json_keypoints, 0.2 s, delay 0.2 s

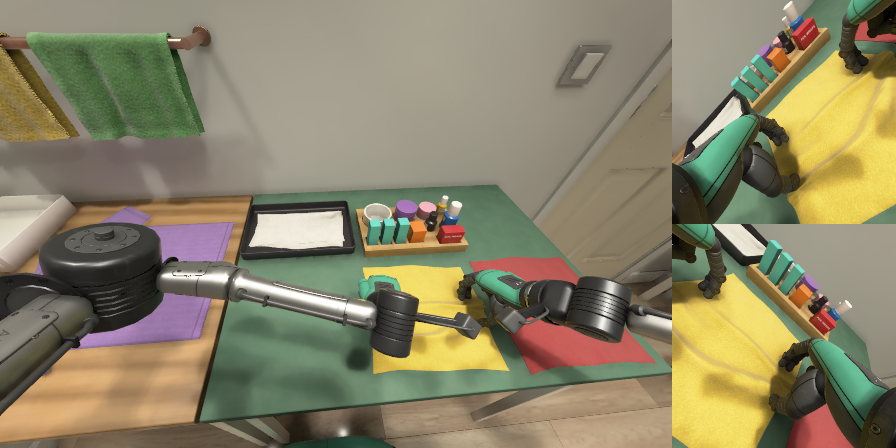R 369 -327 795, 0 1 -100, 99 14 0, 44, tips 15 18 124, 23 78 125, 6 78 125, -10 41 64, -21 39 58. L 373 -129 795, 1 0 -100, -98 21 -1, 51, tips 14 -14 124, 23 -79 125, 6 -81 125, -10 -40 64, -21 -39 58. Base. Head -5 36. Camera 148 -7 1282, 71 -7 -70, -9 -100 1
{"right": {"points": [369.0, -328.1, 914.8, 337.0, -331.9, 794.8, 400.8, -322.9, 794.8], "thumb": [15.0, 18.3, 124.1], "index": [23.4, 77.5, 125.1], "middle": [6.4, 77.9, 124.7], "ring": [-9.6, 40.8, 64.3], "little": [-21.4, 39.2, 58.3]}, "left": {"points": [372.5, -129.4, 914.6, 338.6, -121.9, 794.4, 408.2, -137.0, 794.9], "thumb": [14.5, -13.8, 124.1], "index": [23.1, -79.4, 125.3], "middle": [6.4, -80.7, 124.6], "ring": [-9.9, -40.1, 64.2], "little": [-21.5, -39.4, 58.3]}, "base": [0.0, 0.0, 0.000], "head": [-0.087, 0.630]}

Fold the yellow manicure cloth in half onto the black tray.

{"right": {"points": [368.8, -329.0, 911.2, 328.5, -333.9, 791.2, 409.1, -322.5, 791.3], "thumb": [15.1, 7.3, 123.9], "index": [23.4, 83.8, 125.1], "middle": [6.4, 83.9, 125.1], "ring": [-9.6, 39.8, 66.0], "little": [-21.4, 39.2, 59.9]}, "left": {"points": [373.4, -128.7, 909.9, 353.9, -124.1, 789.7, 395.4, -133.0, 790.1], "thumb": [15.6, -30.5, 122.4], "index": [23.1, -68.6, 124.0], "middle": [6.4, -70.0, 123.3], "ring": [-10.0, -40.0, 59.9], "little": [-20.7, -39.9, 54.8]}, "head": [-0.087, 0.628]}
